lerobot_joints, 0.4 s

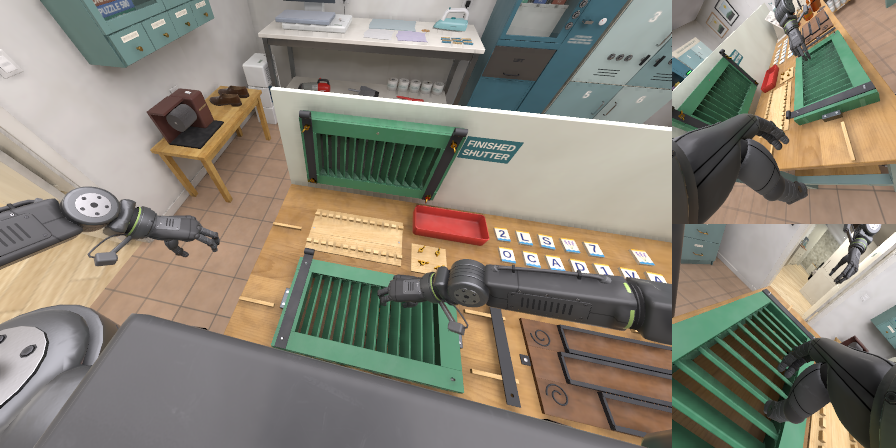R joints 75 53 -119 123 71 -25 -22, 319 -96 98, 1 3 -100, -2 100 3, 40, tips 13 13 104, 20 65 105, 5 65 105, -8 34 55, -18 33 49. L joints 80 110 -103 120 118 -48 -67, 303 395 211, 0 0 -100, -51 86 0, 53, tips 13 -6 104, 20 -72 105, 6 -72 105, -8 -34 55, -18 -33 50. Torso joints 829. Base. Camera 123 17 689, 56 13 -82, 22 -98 0
{"right_j1.pos": 74.7, "right_j2.pos": 53.1, "right_j3.pos": -119.2, "right_j4.pos": 122.6, "right_j5.pos": 71.1, "right_j6.pos": -24.6, "right_j7.pos": -22.1, "right_grip.pos": 49, "right_thumb_x.pos": 12.6, "right_thumb_y.pos": 13.0, "right_thumb_z.pos": 104.0, "right_index_x.pos": 19.7, "right_index_y.pos": 65.4, "right_index_z.pos": 105.3, "right_middle_x.pos": 5.3, "right_middle_y.pos": 65.3, "right_middle_z.pos": 105.4, "right_ring_x.pos": -8.4, "right_ring_y.pos": 33.9, "right_ring_z.pos": 55.3, "right_little_x.pos": -18.3, "right_little_y.pos": 33.1, "right_little_z.pos": 49.5, "left_j1.pos": 80.0, "left_j2.pos": 110.1, "left_j3.pos": -102.8, "left_j4.pos": 120.3, "left_j5.pos": 117.8, "left_j6.pos": -48.3, "left_j7.pos": -67.5, "left_grip.pos": 66, "left_thumb_x.pos": 12.7, "left_thumb_y.pos": -6.0, "left_thumb_z.pos": 104.5, "left_index_x.pos": 20.0, "left_index_y.pos": -72.1, "left_index_z.pos": 105.5, "left_middle_x.pos": 5.7, "left_middle_y.pos": -72.1, "left_middle_z.pos": 105.1, "left_ring_x.pos": -7.9, "left_ring_y.pos": -33.9, "left_ring_z.pos": 55.2, "left_little_x.pos": -17.8, "left_little_y.pos": -32.8, "left_little_z.pos": 49.9, "t1.pos": 829.3, "forward.pos": 0.0, "left.pos": 0.0, "turn_left.pos": 0.0}

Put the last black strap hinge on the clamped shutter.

{"right_j1.pos": 77.1, "right_j2.pos": 71.1, "right_j3.pos": -121.1, "right_j4.pos": 118.7, "right_j5.pos": 104.8, "right_j6.pos": -29.1, "right_j7.pos": -66.9, "right_grip.pos": 49, "right_thumb_x.pos": 12.7, "right_thumb_y.pos": 12.8, "right_thumb_z.pos": 104.0, "right_index_x.pos": 19.6, "right_index_y.pos": 66.0, "right_index_z.pos": 105.3, "right_middle_x.pos": 5.2, "right_middle_y.pos": 65.9, "right_middle_z.pos": 105.3, "right_ring_x.pos": -8.4, "right_ring_y.pos": 33.9, "right_ring_z.pos": 55.4, "right_little_x.pos": -18.1, "right_little_y.pos": 33.2, "right_little_z.pos": 49.6, "left_j1.pos": 80.0, "left_j2.pos": 110.1, "left_j3.pos": -102.8, "left_j4.pos": 120.3, "left_j5.pos": 117.7, "left_j6.pos": -48.3, "left_j7.pos": -67.4, "left_grip.pos": 66, "left_thumb_x.pos": 12.8, "left_thumb_y.pos": -5.6, "left_thumb_z.pos": 104.5, "left_index_x.pos": 20.0, "left_index_y.pos": -72.3, "left_index_z.pos": 105.5, "left_middle_x.pos": 5.7, "left_middle_y.pos": -71.6, "left_middle_z.pos": 105.2, "left_ring_x.pos": -7.9, "left_ring_y.pos": -33.9, "left_ring_z.pos": 55.3, "left_little_x.pos": -17.4, "left_little_y.pos": -32.9, "left_little_z.pos": 49.3, "t1.pos": 829.3, "forward.pos": 0.0, "left.pos": 0.1, "turn_left.pos": 0.0}
